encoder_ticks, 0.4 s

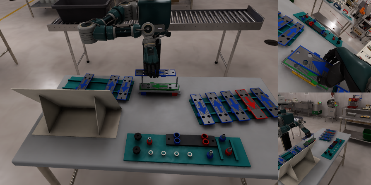R joints 88 32 -88 127 52 -86 93, 456 34 149, -1 11 -99, 100 8 -1, 50, tips 15 15 124, 21 80 125, 4 80 125, -13 80 121, -27 76 109. Torso joints 706. Base. Camera 1315 31 751, -75 -8 -66, -8 100 -4
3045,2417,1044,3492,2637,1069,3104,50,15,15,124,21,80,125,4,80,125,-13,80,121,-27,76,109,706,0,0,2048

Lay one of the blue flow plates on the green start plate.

3036,2351,1024,3459,2611,1036,3175,36,16,40,119,21,66,123,4,73,124,-12,77,122,-27,76,109,704,0,0,2048
